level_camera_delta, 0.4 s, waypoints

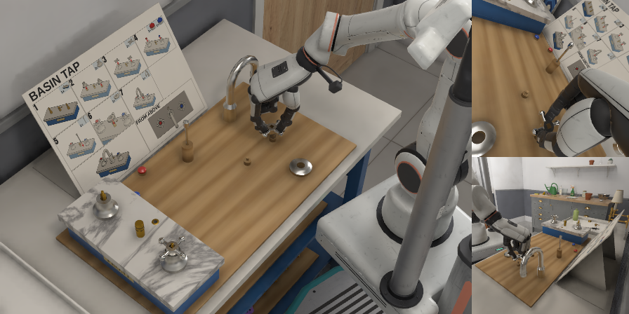R 100 1289 1246, 0 100 -1, -100 0 -9, 9, tips 22 44 177, 22 85 178, 10 63 91, -14 59 81, -31 59 73. Camera 1352, 1 75 66, 100 -1 0

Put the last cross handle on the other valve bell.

R439458453500500499491t501513496i502488496m500501499r500501500l500500499
